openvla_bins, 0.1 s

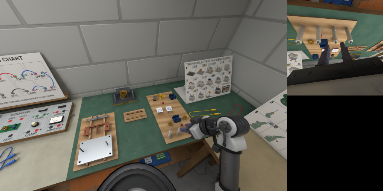R 212 164 537, -32 31 90, -81 41 -42, 30. Base. Camera 591, 0 -72 -69

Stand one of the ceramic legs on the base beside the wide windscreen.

128 128 129 128 128 128 69 128 128 128
